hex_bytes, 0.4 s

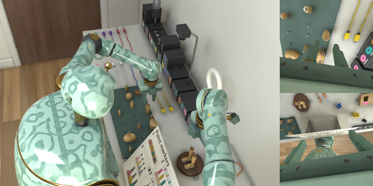R 224 867 597, 0 100 0, 34 0 -94, 110. L 90 1197 1100, 0 100 0, 97 0 26, 35. Base. Camera 1322, 3 72 69, 100 -4 0

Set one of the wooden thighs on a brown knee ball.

8008008008008008000008267EE895800800800ADB800800800
